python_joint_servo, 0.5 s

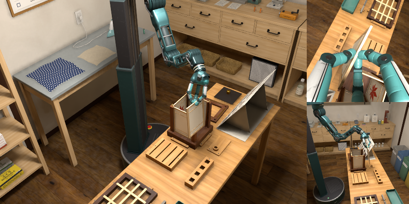R joints 49 29 99 -8 -66 145, 399 -491 365, -11 -62 -78, -89 41 -20, 2, tips 0 -13 153, 7 4 151, -7 4 152. Torso joints 841. Base. Camera 569 -1746 1407, -23 74 -63, 97 25 -5
arm.servo_j([0.848, 0.511, 1.730, -0.133, -1.160, 2.523])
arm.gripper.move(0.002)
arm.move_thumb(0.000, -0.013, 0.153)
arm.move_index(0.007, 0.004, 0.151)
arm.move_middle(-0.007, 0.004, 0.152)
torso.move(0.841)
base.move(0.000, 0.000, 0.000)

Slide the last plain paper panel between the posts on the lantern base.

arm.servo_j([0.647, 0.589, 1.999, -0.243, -1.607, 2.543])
arm.gripper.move(0.000)
arm.move_thumb(0.000, 0.000, 0.147)
arm.move_index(-0.004, -0.002, 0.144)
arm.move_middle(0.005, -0.004, 0.144)
